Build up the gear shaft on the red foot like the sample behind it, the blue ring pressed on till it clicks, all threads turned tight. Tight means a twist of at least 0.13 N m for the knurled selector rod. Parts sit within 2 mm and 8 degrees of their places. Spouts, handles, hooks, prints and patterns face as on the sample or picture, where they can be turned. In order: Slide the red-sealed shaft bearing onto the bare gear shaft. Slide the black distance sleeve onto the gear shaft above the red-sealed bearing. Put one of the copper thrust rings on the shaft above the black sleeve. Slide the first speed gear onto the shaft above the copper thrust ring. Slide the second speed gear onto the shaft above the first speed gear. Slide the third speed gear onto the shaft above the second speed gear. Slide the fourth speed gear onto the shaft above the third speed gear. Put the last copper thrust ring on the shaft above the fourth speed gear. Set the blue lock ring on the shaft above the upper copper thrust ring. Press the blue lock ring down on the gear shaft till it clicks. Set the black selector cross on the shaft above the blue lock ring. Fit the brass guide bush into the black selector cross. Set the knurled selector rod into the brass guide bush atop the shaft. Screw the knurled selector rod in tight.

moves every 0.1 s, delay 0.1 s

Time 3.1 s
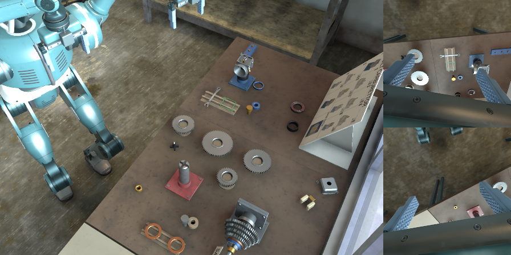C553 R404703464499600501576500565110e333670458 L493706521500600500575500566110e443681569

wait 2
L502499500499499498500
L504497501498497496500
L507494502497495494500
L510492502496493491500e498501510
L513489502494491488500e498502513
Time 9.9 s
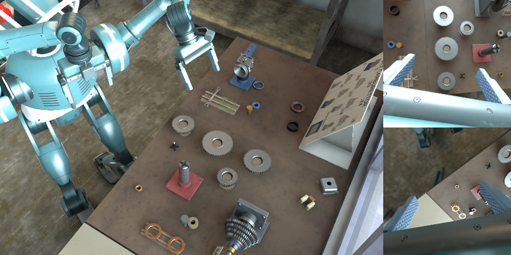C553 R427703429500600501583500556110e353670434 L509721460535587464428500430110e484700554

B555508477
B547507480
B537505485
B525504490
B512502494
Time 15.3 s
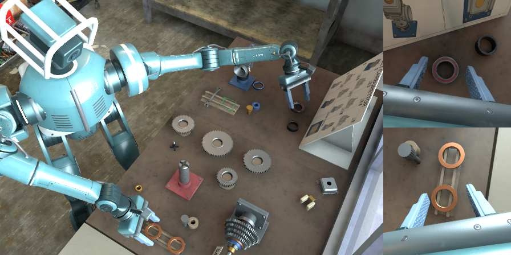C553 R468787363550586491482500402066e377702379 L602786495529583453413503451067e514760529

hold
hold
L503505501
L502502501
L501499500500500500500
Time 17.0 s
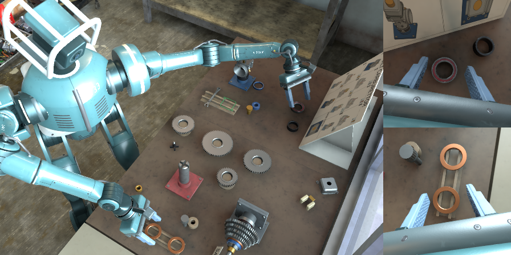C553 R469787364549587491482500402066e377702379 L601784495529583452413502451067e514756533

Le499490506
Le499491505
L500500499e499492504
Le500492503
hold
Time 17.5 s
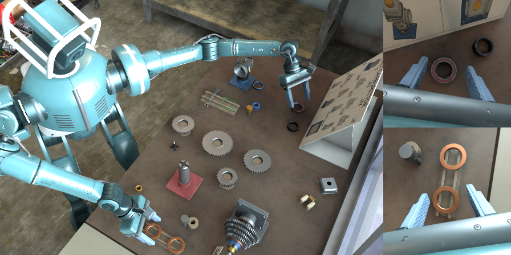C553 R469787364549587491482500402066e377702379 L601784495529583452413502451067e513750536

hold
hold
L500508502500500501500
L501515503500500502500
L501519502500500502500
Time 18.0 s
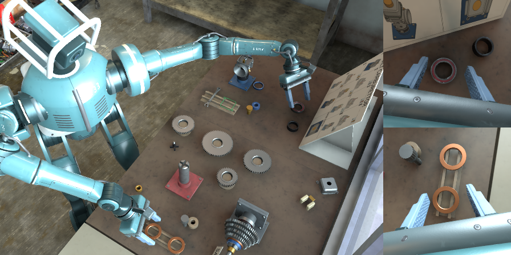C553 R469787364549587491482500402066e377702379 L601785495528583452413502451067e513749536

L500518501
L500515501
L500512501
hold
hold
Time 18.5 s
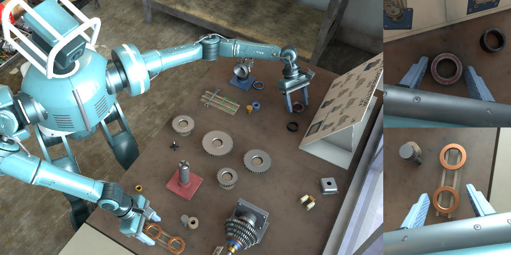C553 R469786364549587491482500402066e377702379 L602792496527583452413500451067e513750536

hold
hold
L500504500501500501460
L500501500501500501460
L500500500501500500460
L499500500500500500460
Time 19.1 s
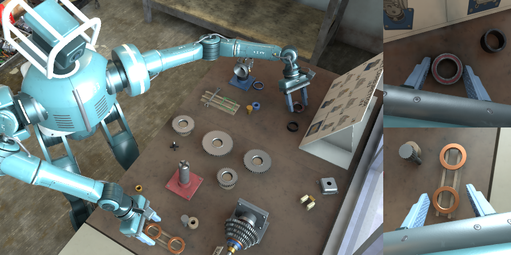C553 R469787364549587491482500402066e377702379 L602792496527584452413500451054e513749535

L500500500500500500490
L500498500500500500490
L500488500500500500490
L499476499500501500500
L494463495500504500500
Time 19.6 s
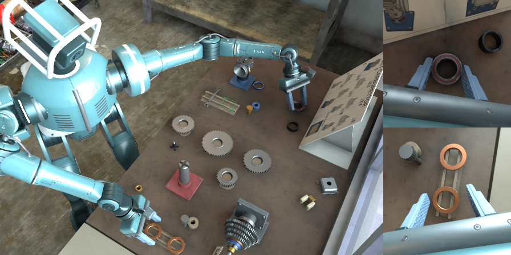C553 R469787364549587491482500402066e377702379 L602789496526584452413500451051e513749535

L487456490500506500500
L474462480500508500500
L462474471500509500500
L456484467500509500500
L454488465500508500500
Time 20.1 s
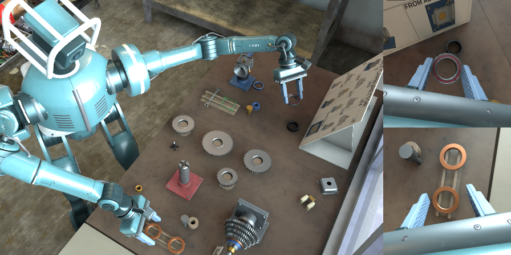C553 R469787364549587491482500402066e377702379 L589771486521584450407500462051e512751537

L454489464500508501500
L454489464499508501500
L454489464499508501500
L453489465500508501500e499498502
L453489464500509501500
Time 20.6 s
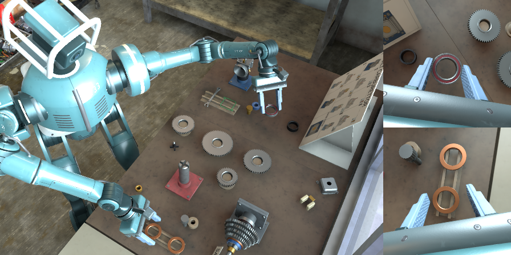C553 R469787364549587491482500402066e377702379 L565765467513584447403500476051e509757539

L453489464499509501500
L454489464499508501500
L454489464500508500500
L453489464500508500500
L453489464500508501500
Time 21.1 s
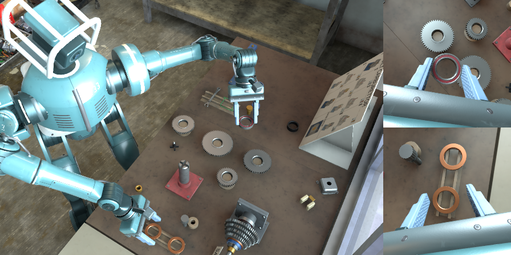C553 R469787364549587491482500402066e377702379 L541759448506584446400501490051e512752537

L454488464499508501500
L454488464499509501500
L454490465499509501500
L454492465500508501500
L455496466500506501500e506462477
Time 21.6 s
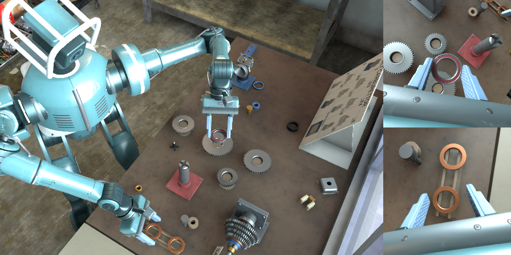C553 R469787364549587491482500402066e377702379 L517753429498584446400500505051e517737530

L458501467500504501500e505467474
L461506469
L463510471
L469510476
L477509482
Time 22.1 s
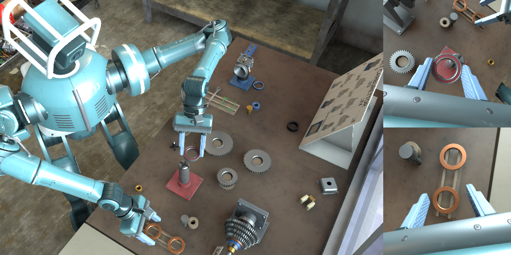C553 R469787364549587491482500402066e377702379 L494755412495584446400500510051e519716513

L488505490
hold
hold
L500500500
hold
L500505500
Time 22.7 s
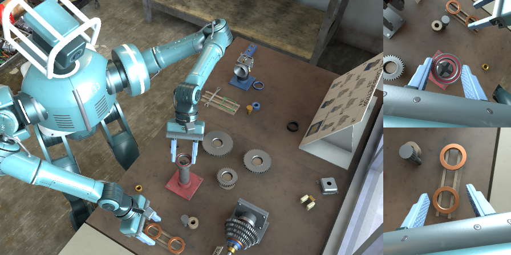C553 R469787364549587491482500402066e377702379 L491757409495584446400500510051e519713510

L500509501
L500511501
L500511500
L500515500
L500521500e504510499
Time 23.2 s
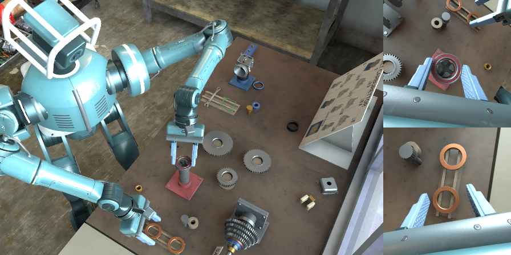C553 R469787364549587491482500402066e377702379 L491761409495584446400500510051e519714510

L500527500
L500531500
L500532500
L500531501
L500525500
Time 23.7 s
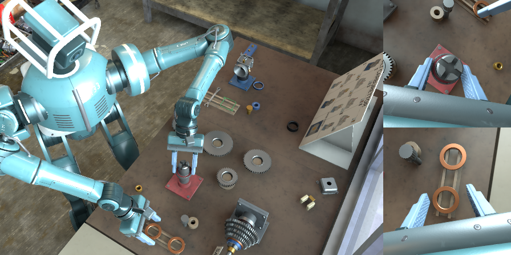C553 R469787364549587491482500402066e377702379 L491775409495584446400500510051e521719509

L500517500
L500513500
L500515501
R501501499 L500519501
L500521501502500501500
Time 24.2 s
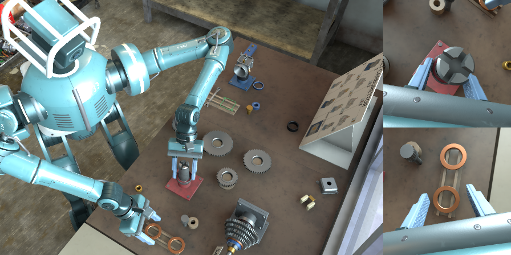C553 R469786364549587491482500402066e377702379 L491782409495583444400501510051e521721508

L499521501e500498491
L500520501e500496492
L500521501
hold
hold
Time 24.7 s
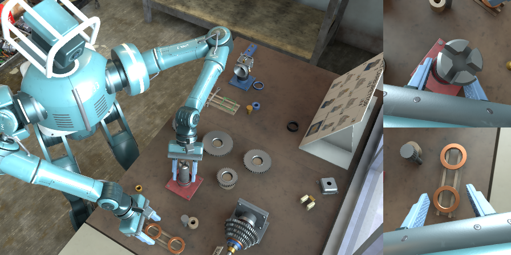C553 R469786364549587491482500402066e377702379 L491786409495582443400501510052e521720507

hold
L500508501504500500510
L500502501504500500505
L500493498
L499493500
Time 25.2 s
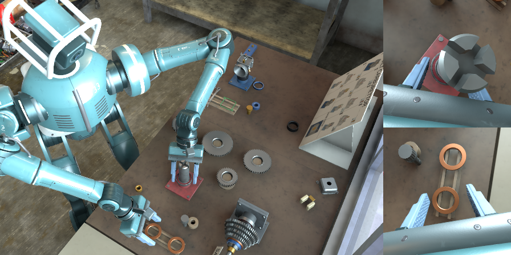C553 R469787364549587491482500402066e377702379 L491787409494584446400500510056e521720506

L500491499
L501487498
L500484498
L500485498
L500490498
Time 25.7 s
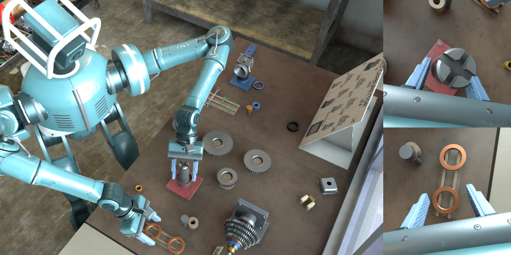C553 R469787364549587491482500402066e377702379 L491782409494584446400500510056e521718507

hold
hold
hold
L500501500500500500479
hold
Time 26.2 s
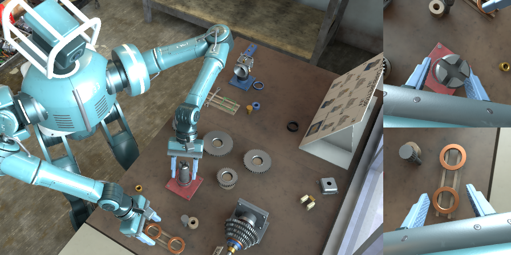C553 R469787364549587491482500402066e377702379 L491779408495584446400500510056e520717507

hold
hold
hold
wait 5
L500502500
L500507500
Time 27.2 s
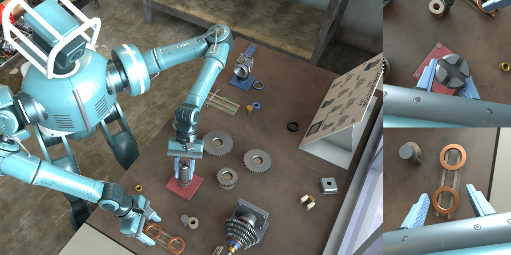C553 R469787364549587491482500402066e377702379 L491779408495584446400500510035e520717507

L500511500
L500513500
L500513501
L500518501
L500521501
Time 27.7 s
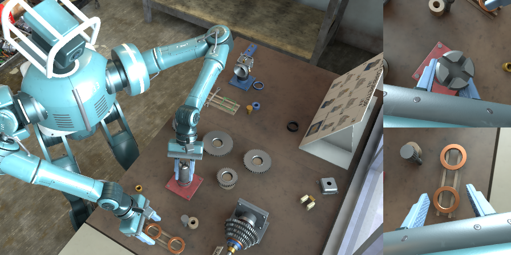C553 R469786364549587491482500402066e377702379 L491782408495583444401501510035e521718506

hold
hold
L500515501
L500510501
L500504501
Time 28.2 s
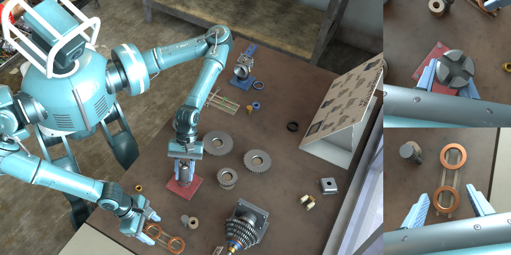C553 R469787364549587491482500402066e377702379 L491782408494583444401500510035e521718507

L500499501
L499498501
hold
L500499500
hold
L500499500500500500525
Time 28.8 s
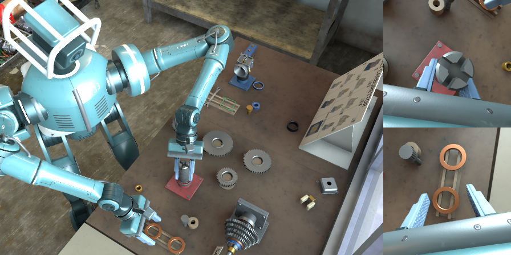C553 R469787364549587491482500402066e377702379 L491782409495584446400500510035e520717506

L500500500
hold
hold
hold
hold
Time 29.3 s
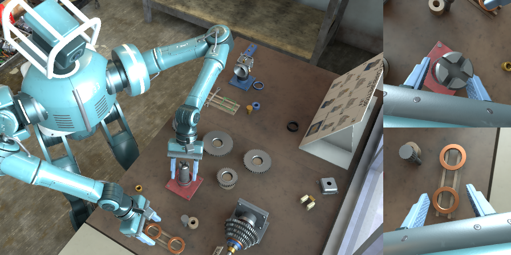C553 R469787364549587491482500402066e377702379 L491781409495584446400500510060e520717506

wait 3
L500503501
L500506501
L500507502
L500507502
hold
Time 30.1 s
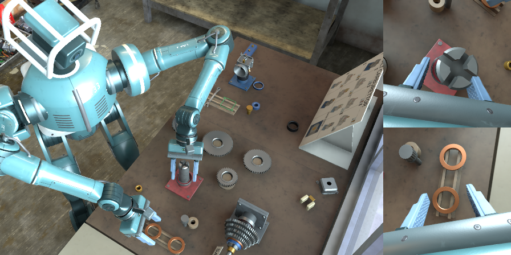C553 R469787364549587491482500402066e377702379 L491784409495584446400500510060e521717506

hold
hold
L500500500500500500460
L500500500500500500460
L500500500500500500460
L500500500500500500490
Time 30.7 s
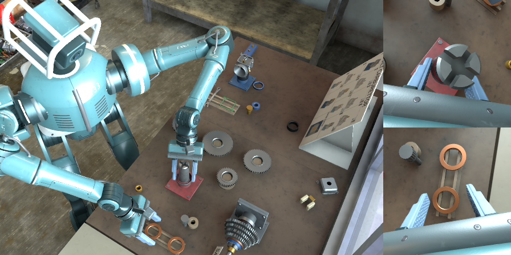C553 R469787364549587491482500402066e377702379 L491784409495584446400500510052e521718506

L500500500500500500490
L500500500500500500490
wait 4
L500499500
L500497500
hold
hold
L500497500500500500516
hold
hold
hold
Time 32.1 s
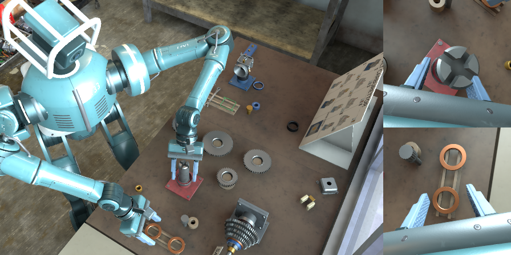C553 R469787364549587491482500402066e377702379 L491783409495584446400500510067e521718507

hold
hold
L500499501
L500492507
L502483515500499500500
L506475528500496500500
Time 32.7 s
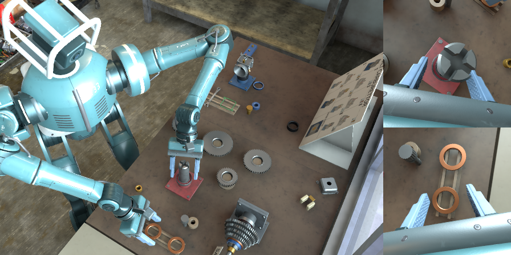C553 R469787364549587491482500402066e377702379 L491781411495584446400500510067e520718508

L511473539500495500500
L522478542501494500500
L534486538501494500500
L545494531501494500500e487554527
L551501526502495500500
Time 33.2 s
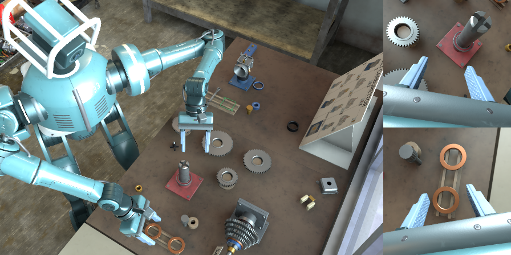C553 R469787364549587491482500402066e377702379 L503770430499584445400500500067e516740531

L554504524502494500500
L555504523501494499500
L555504524501494499500
L555503523501494500500
L555503523501494500500
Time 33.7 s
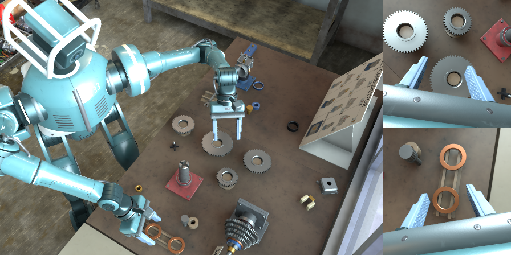C553 R469787364549587491482500402066e377702379 L530772443504585447400499491067e510757538

L555503523501494499500
L555503523501494499500e501493501
L555503523501494500500e504489498
L554503523501495500500e506487496
L554504523501495499500
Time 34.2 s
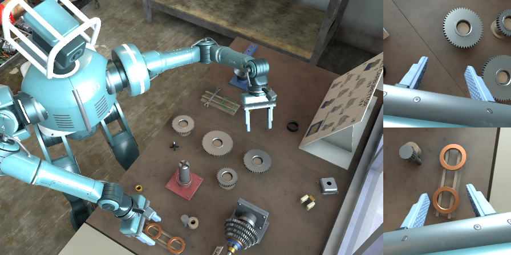C553 R469787364549587491482500402066e377702379 L559773456509585449402499481067e510757538

L555503523501494499500
L554504522501494499500
L552508521501494500500
L548513519501493500500
L534518514501494499500
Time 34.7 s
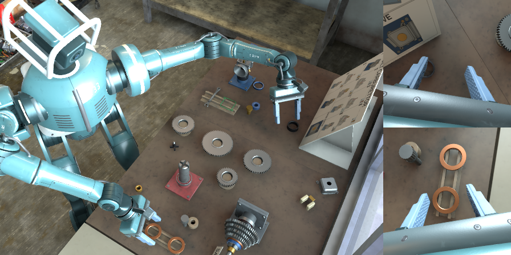C553 R469787364549587491482500402066e377702379 L586777468513586451404498471067e515746533

L518520508501496499500
L508514503501498499500
hold
hold
L500500500
